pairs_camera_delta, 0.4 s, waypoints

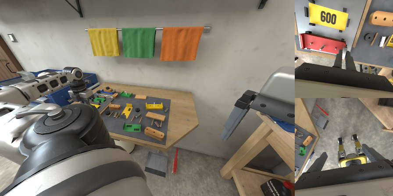R 181 92 139, 0 84 54, 56 44 -70, 110. L -349 62 573, 0 85 53, 97 14 -22, 11. Base. Head 56 32. Camera 434, 0 -84 -54

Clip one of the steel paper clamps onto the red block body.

L: position x=+0 y=+8 z=+3 rotation rx=+0.5 ry=+0.0 rz=+0.0 grip=-11 | base forward=+0 left=+0 turn_left=+0.0
